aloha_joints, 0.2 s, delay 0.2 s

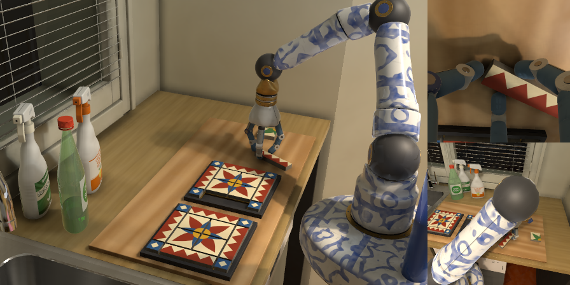R joints 66 35 63 116 -39 54 -150, 444 -108 32, 0 0 -100, -98 20 0, 37, tips 0 -26 147, 23 14 146, -23 13 147. Torso joints 526. Base. Camera -154 1077 725, 48 -75 -45, -83 -56 4
[1.146, 0.609, 1.103, 2.027, -0.687, 0.937, -2.612, 0.26, 0.000, -0.026, 0.147, 0.023, 0.014, 0.146, -0.023, 0.013, 0.147, 0.526, 0.000, 0.000, 0.000]

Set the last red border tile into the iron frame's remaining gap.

[1.143, 0.613, 1.097, 2.029, -0.693, 0.931, -2.608, 0.10, 0.000, -0.017, 0.145, 0.014, 0.008, 0.144, -0.013, 0.007, 0.144, 0.526, 0.000, 0.000, 0.000]
